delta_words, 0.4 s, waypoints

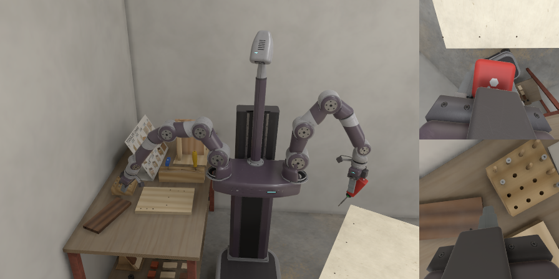R -478 1077 1509, -41 89 18, 39 -1 92, 0. L 698 937 1327, 1 100 -1, -69 0 -72, 46. Base. Camera 1908, 0 45 89, 100 0 0

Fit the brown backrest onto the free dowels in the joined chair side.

R left 15 down 4 away 12 cw 3 tipleft 2 open 1 L up 1 close 10 B500500500
